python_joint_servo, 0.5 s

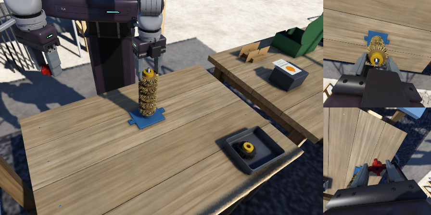R joints -17 21 25 108 1 27 -135, 393 -84 1051, 0 0 -100, -47 -88 0, 49. L joints 2 7 51 114 0 8 27, 309 198 991, 1 0 -100, 49 -87 0, 60. Torso joints 841. Base. Camera 900 192 1414, -70 7 -71, 3 100 7
right.servo_j([-0.303, 0.360, 0.432, 1.877, 0.009, 0.472, -2.360])
right.gripper.move(0.049)
left.servo_j([0.034, 0.121, 0.886, 1.987, 0.008, 0.140, 0.466])
left.gripper.move(0.060)
torso.move(0.841)
base.move(0.000, 0.000, 0.000)

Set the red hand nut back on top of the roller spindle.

right.servo_j([-0.526, 0.389, 0.420, 1.834, -0.003, 0.502, -2.445])
right.gripper.move(0.040)
left.servo_j([0.181, -0.028, 0.779, 2.087, -0.005, 0.296, 0.331])
